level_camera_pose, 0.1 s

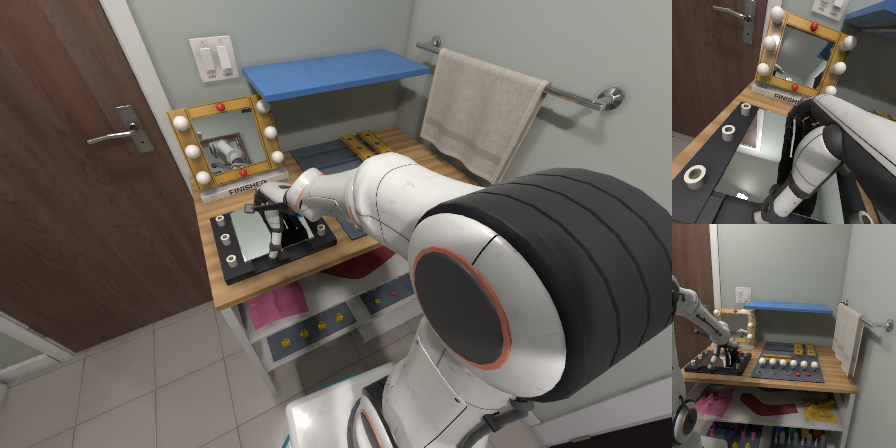R -196 547 537, -35 94 2, -34 -15 93, 136, tips 24 -33 165, 30 163 167, 6 167 166, -18 169 161, -40 156 140. Base. Head -20 45. Camera 584, 0 71 71, 100 0 0
R451637384465594502466485593136t500500500i500500500m500500500r500500500l500500500 B500500500 E500500

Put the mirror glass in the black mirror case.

R451637384465593503466484593136t493503501i500497501m501497501r502493503
